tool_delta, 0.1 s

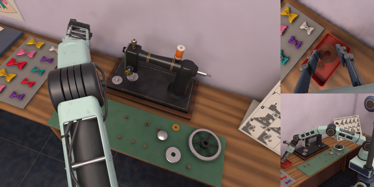R -265 691 655, -30 85 44, 84 1 55, 53. Base. Camera 750, 5 84 54, 100 -6 0

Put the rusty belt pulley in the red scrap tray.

R489500517500500500491
